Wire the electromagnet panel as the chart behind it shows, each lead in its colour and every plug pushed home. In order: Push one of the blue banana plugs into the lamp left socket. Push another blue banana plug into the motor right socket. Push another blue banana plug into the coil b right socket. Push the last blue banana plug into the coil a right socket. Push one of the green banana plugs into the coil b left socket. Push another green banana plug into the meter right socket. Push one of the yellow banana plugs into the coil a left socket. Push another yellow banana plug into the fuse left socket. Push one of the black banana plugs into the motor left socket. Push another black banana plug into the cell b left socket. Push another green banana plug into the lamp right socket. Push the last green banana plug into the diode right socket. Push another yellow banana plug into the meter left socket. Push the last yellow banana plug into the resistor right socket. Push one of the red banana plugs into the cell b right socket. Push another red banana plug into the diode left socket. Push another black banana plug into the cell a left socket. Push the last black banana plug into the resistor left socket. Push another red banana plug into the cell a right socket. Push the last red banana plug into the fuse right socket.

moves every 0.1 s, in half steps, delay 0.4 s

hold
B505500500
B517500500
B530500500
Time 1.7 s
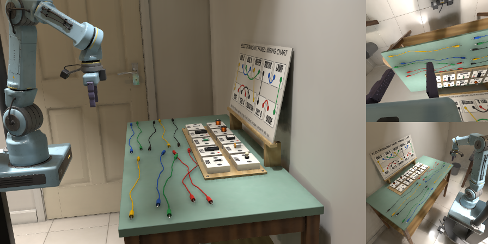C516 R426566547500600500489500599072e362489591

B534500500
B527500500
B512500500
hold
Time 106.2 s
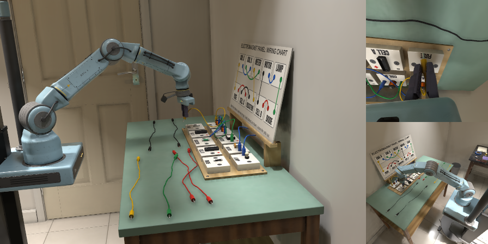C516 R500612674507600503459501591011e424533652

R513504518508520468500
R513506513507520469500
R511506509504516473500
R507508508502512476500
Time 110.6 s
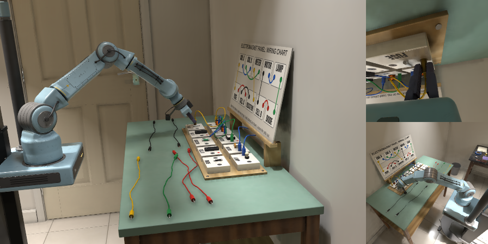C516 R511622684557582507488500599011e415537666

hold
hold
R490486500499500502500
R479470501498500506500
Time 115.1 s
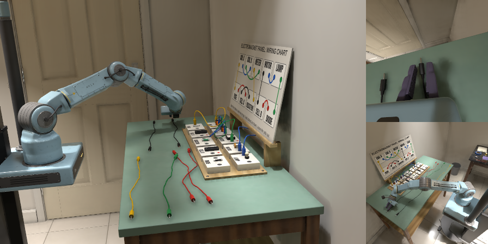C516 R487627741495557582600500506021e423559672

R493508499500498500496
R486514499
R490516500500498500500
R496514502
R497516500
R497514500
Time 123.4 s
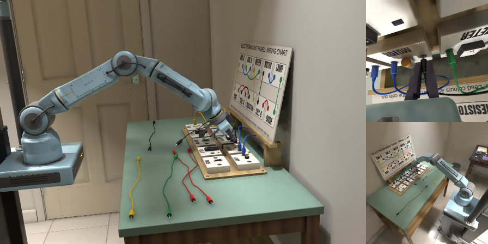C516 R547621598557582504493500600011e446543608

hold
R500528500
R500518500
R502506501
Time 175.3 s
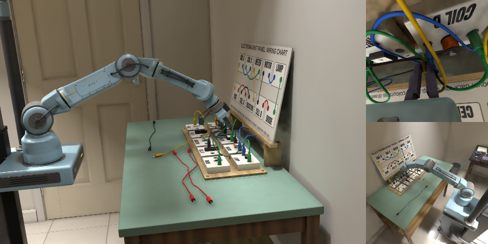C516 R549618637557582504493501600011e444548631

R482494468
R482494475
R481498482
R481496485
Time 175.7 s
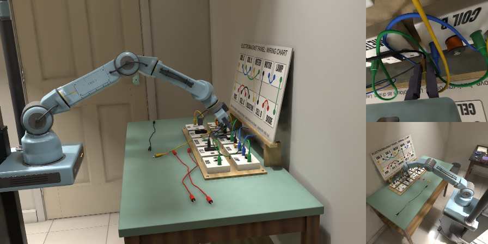C516 R547618634557582504493500600011e443546630

R480496486
hold
R497500497
R500502500
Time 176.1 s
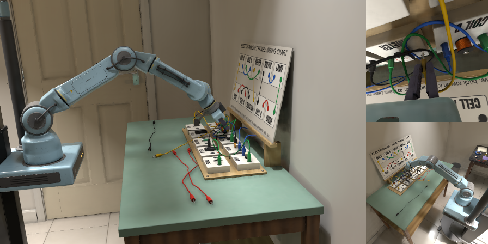C516 R543617629557582504493500600011e441540626

hold
hold
hold
R506500499
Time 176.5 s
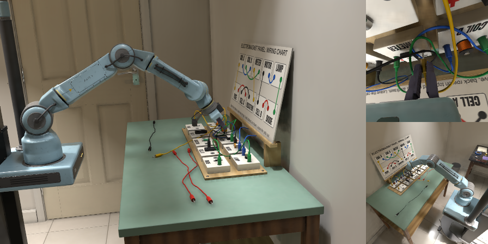C516 R541617627557582504493500600011e440537625

R511502499
R511504499
R508506499
R506506499
R503508500
R502508501
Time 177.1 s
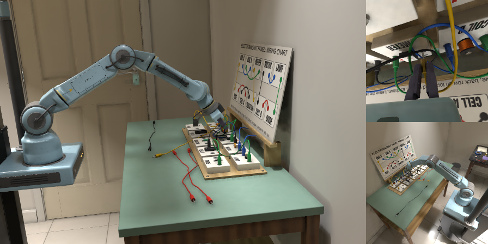C516 R543617627557582504493500600011e441538625

R500510500
R500510500
R498510499
hold
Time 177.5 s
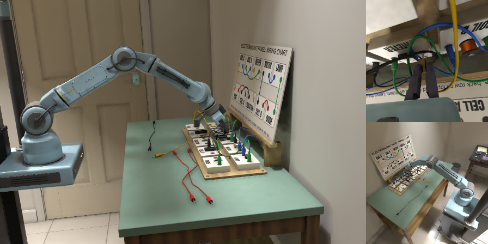C516 R544619627557582504493500600011e442540624

hold
hold
R498516499
R498526499
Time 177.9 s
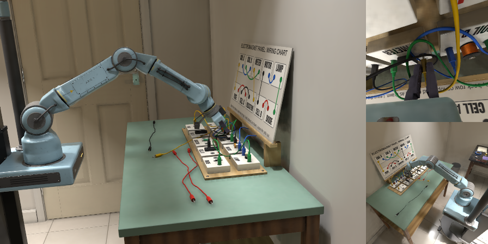C516 R544620627558582504493500600011e442541624

R498532499
R498534499
R500534500
R498528499
hold
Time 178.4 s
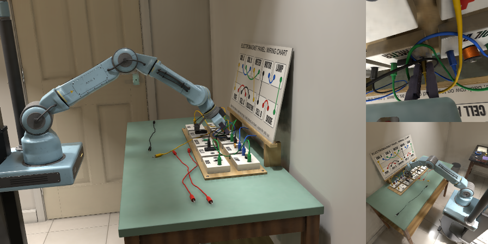C516 R544621627558581504493500600011e442541624

R498526499
R498514499
R498504499
R498502499
hold
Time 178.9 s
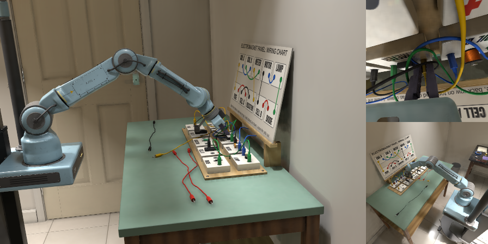C516 R544623627559581504493501600011e443542624

hold
R498502499500500503510
R498502499500500503505
hold
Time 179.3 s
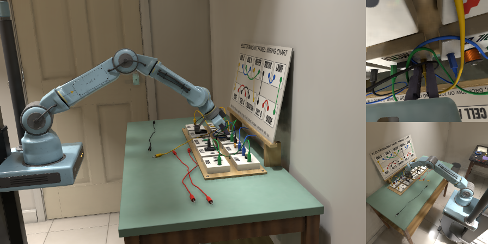C516 R544623627558581504493500600011e443542624

hold
hold
hold
R490486497
R480472496499502504500
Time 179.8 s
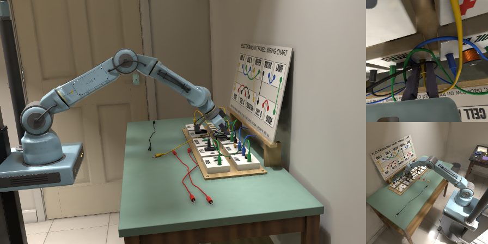C516 R544623628557582505492500600015e443542624

R471458497499502514500
R470460502499500527500
R469460503496496533500
R468460502497492536505e498500506
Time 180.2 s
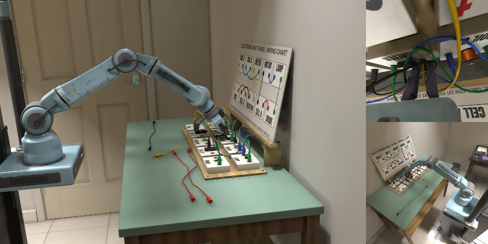C516 R542621628557582504492500600016e442541624

R466460501497490536500
R466466498497486536500
R465472495495486537500
R463478495494486536500
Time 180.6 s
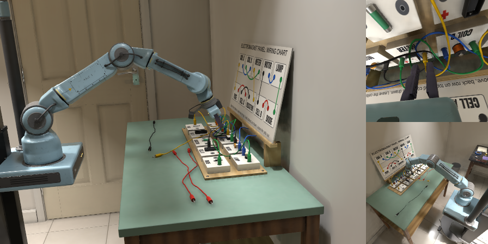C516 R536612628540592503492500600016e439537625

R458482492492484535500
R453486488492484535500
R450494485492486535500
R447500483492486535500
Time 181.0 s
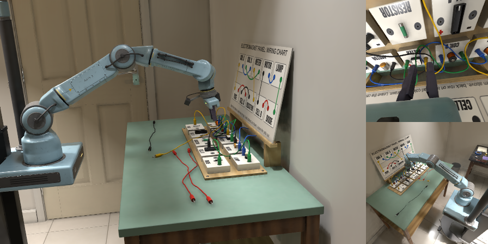C516 R528605627514599502483500598021e441538624

R441504478490486535500
R436510477490484535500
R430516475488484534500
R426520471487486536500
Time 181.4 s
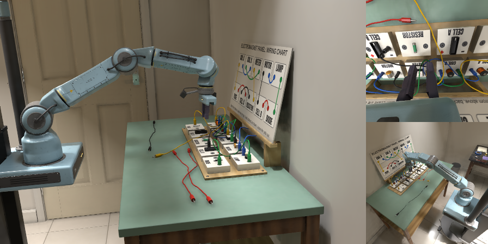C516 R518603624489599497472500596021e443541623

R421526467485486534500
R420532466485484534500
R418536465485484531500
R419540463485484531500
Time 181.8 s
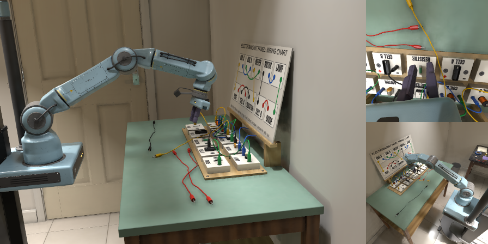C516 R504606619466593486462500593021e442541624

R421542464482486532500
R427544467482486532500e500520531
R440540472483486527500e503524531
R455534479485488521500
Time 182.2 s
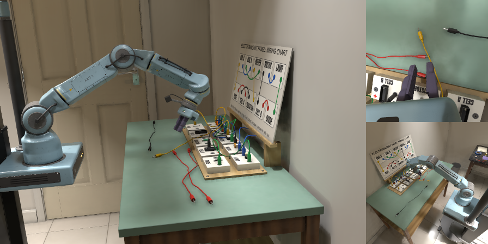C516 R489612612449582474454500589021e440539627

R467532484490492515500
R475530490495496509500
R485522493
R494512498499500502500
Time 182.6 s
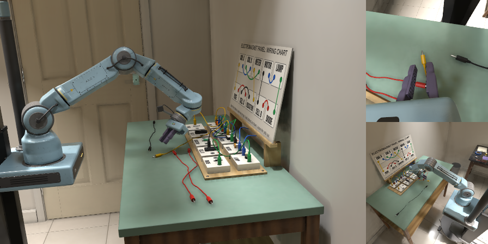C516 R473621604435563457445500583021e440541633

R498506499
hold
hold
hold
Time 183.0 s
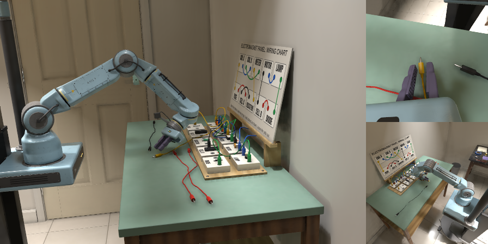C516 R468627602433558453443500582021e441545634

hold
R503506493500500500496
R507514485
R507518488
R503516497
R501514498
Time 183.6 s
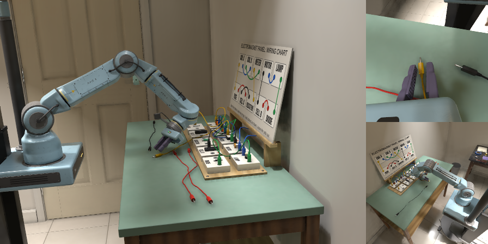C516 R468627602433557453443500582021e441545635

R503514497
R501512498
R500510500
hold
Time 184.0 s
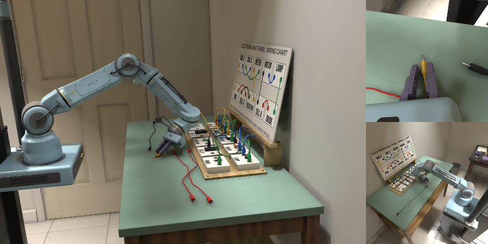C516 R469631600433557453443500582017e443548633

hold
R500504500500500500483
hold
hold
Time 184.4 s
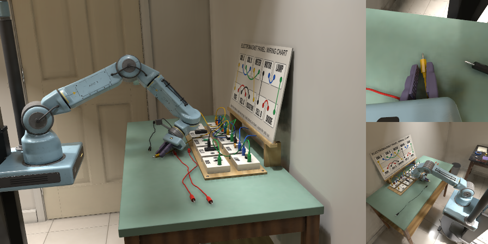C516 R470633600433557453443500582017e444550633

hold
hold
hold
hold
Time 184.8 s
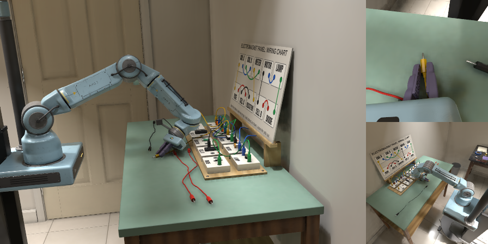C516 R470633599433557453443501582012e444550633

hold
R500486503503500497500
R505470504505500494500
R514460501511500486500
R522460502515500479500
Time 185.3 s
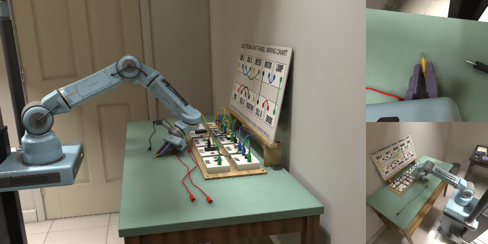C516 R470633599433557452442501582011e444550633

R532460502519500474500
R540460504522502469500
R547464505521502468500
R550468505521502468500
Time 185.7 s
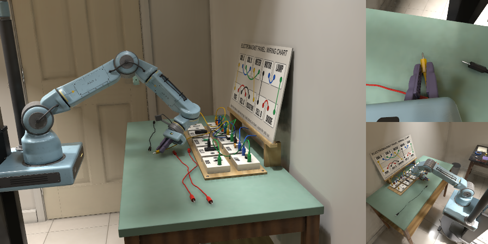C516 R471629600435561454442500582011e442544632

R553472507521500468500
R556474504522500466500
R556478507524500468500
R555482506522502469500
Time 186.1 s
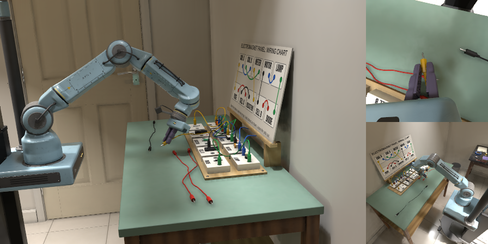C516 R478620600449579465443500582011e437533626

R553486504521502468500
R552488506522502466500
R547492505521500468500
R545494505521500468500
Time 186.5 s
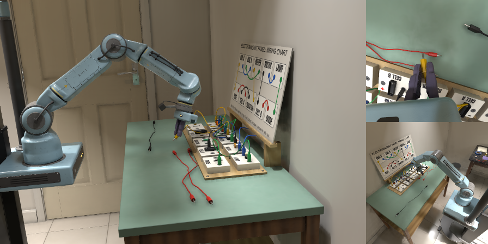C516 R491614602472594481443500582011e434527619

R542496506524500468500
R537500505524502468500e491488467
R532504505521502468500
R528504507521500468500
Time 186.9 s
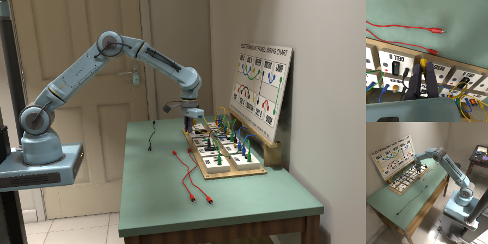C516 R502611603495600496443500582011e433523612

R523506503521500468500
R519510502522500469500
R513510506520500472500
R509510502517500475500
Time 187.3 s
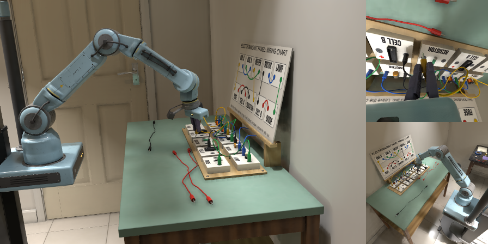C516 R511611604519597513444500583011e431521605

R507512503512500482500
R506516502508502491500
R503516505504500495500
R503512503
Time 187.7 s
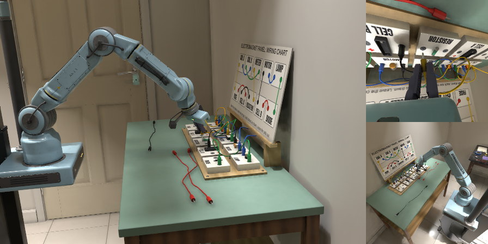C516 R515613605539588527443500583011e429520592

hold
hold
hold
hold
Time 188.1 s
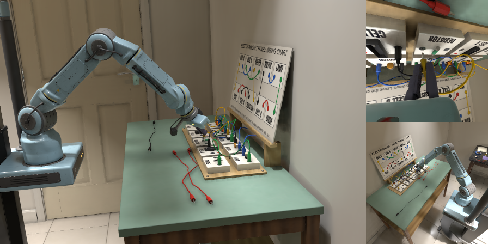C516 R517616606547582532444500583011e430522584

hold
R505502504
R509504505
R511506506
R507508503
R505510504
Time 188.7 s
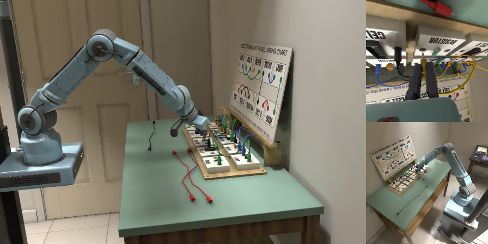C516 R517616606547582532444500583011e430522583

R502512501
R500512500
R500512500
R500510500
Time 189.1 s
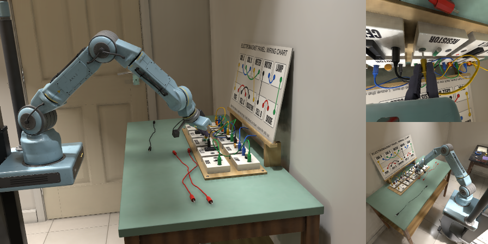C516 R519618607547582532444500583011e432524584

R500508500
R500508500
hold
hold
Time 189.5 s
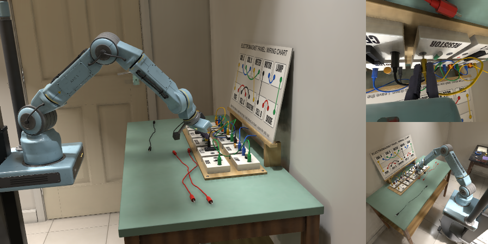C516 R519620607547582532444500583011e433526583

R500516500
R500524500
R500530500
R500534500
